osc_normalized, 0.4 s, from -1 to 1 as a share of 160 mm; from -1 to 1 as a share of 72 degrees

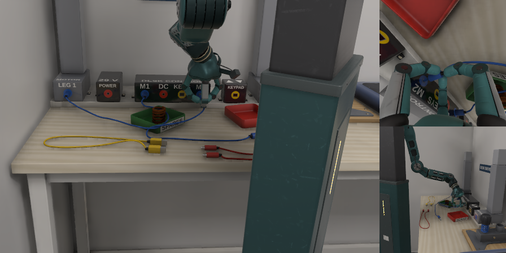R 252 -351 813, 10 -17 -98, 46 88 -11, 11, tips 0 -15 137, 10 6 133, -13 8 138. Base. Camera -233 637 1189, 43 -82 -38, -88 -48 4

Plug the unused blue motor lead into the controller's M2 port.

[0.000, 0.000, 0.000, 0.000, 0.000, 0.000, 0.67, 0.000, -0.096, 0.034, 0.103, 0.056, 0.046, -0.106, 0.067, 0.051, 0.000, 0.000, 0.000]
